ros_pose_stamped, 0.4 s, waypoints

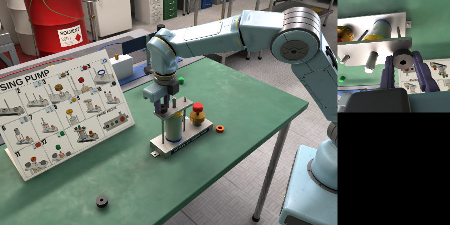R 598 178 182, 0 0 -100, 21 98 0, 29. Base. Camera 241 816 693, 38 -71 -59, -88 -48 0
pose: {position: {x: 0.5983, y: 0.1784, z: 0.1818}, orientation: {x: -0.105, y: -0.994, z: -0.001, w: 0.001}}
gripper: {position: 0.0292}
base: {forward: 0.0000, left: 0.0000, turn_left: 0.000}

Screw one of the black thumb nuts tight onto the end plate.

pose: {position: {x: 0.5987, y: 0.1776, z: 0.1809}, orientation: {x: -0.104, y: -0.995, z: -0.001, w: 0.001}}
gripper: {position: 0.0394}
